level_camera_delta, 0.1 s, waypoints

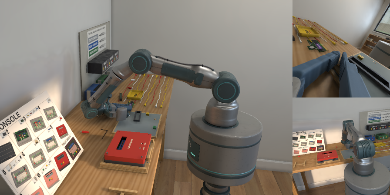R -73 637 1527, 80 19 57, 59 -2 -81, 5. Base. Camera 660, 1 35 94, 100 -4 0

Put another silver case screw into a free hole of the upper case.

R500498500500499501500 B500500500
